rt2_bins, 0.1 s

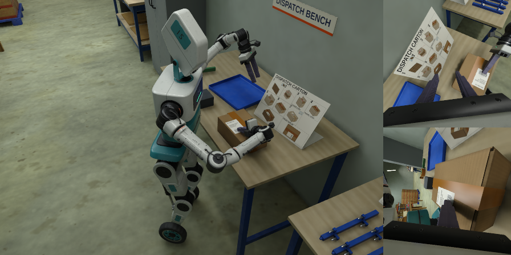R 377 26 989, -54 66 -53, 34 -40 -85, 0. L 424 245 1203, 41 -11 -90, -26 -97 0, 54. Base. Camera 467 -1278 2074, -21 74 -64, 97 25 -3

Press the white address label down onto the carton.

0 128 128 137 128 128 128 254 128 128 128 128 128 128 148 128 128 128
